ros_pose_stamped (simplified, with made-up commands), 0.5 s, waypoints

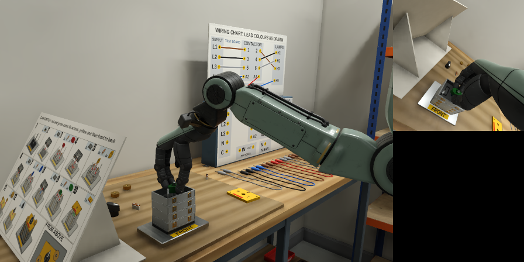R 430 288 130, -1 3 -100, 92 39 1, 16, tips 19 37 148, 30 72 150, 8 71 149, -14 52 67. Base. Camera -262 517 399, 91 -37 -19, -38 -93 2
pose: {position: {x: 0.4301, y: 0.2882, z: 0.1302}, orientation: {x: -0.553, y: -0.833, z: -0.010, w: 0.010}}
gripper: {position: 0.0157}
thumb: {thumb_x: 0.0189, thumb_y: 0.0370, thumb_z: 0.1484}
index: {index_x: 0.0304, index_y: 0.0720, index_z: 0.1495}
middle: {middle_x: 0.0076, middle_y: 0.0714, middle_z: 0.1493}
ring: {ring_x: -0.0142, ring_y: 0.0516, ring_z: 0.0673}
base: {forward: 0.0000, left: 0.0000, turn_left: 0.000}

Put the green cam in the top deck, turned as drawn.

pose: {position: {x: 0.4299, y: 0.2880, z: 0.1306}, orientation: {x: -0.553, y: -0.833, z: -0.010, w: 0.010}}
gripper: {position: 0.0215}
thumb: {thumb_x: 0.0189, thumb_y: 0.0355, thumb_z: 0.1485}
index: {index_x: 0.0304, index_y: 0.0751, index_z: 0.1496}
middle: {middle_x: 0.0076, middle_y: 0.0762, middle_z: 0.1494}
ring: {ring_x: -0.0142, ring_y: 0.0501, ring_z: 0.0713}
base: {forward: -0.0002, left: 0.0000, turn_left: 0.000}
